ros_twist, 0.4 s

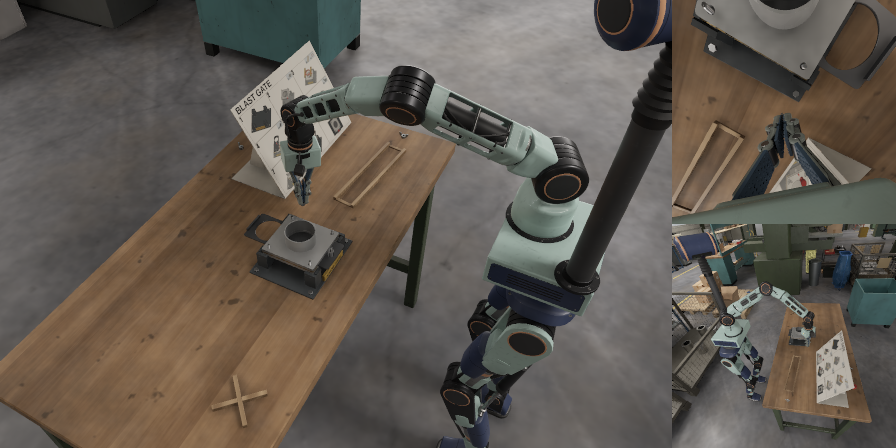R 634 51 67, 2 0 -100, 72 69 2, 2. Base. Camera 6 1011 1140, 33 -61 -72, -88 -47 -1

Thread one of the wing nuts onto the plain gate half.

twist: {linear: {x: -0.106, y: 0.152, z: 0.152}, angular: {x: -0.01, y: 0.00, z: 0.21}}
gripper: {position: 0.000}
cmd_vel: {linear: {x: 0.000, y: 0.000}, angular: {z: 0.000}}
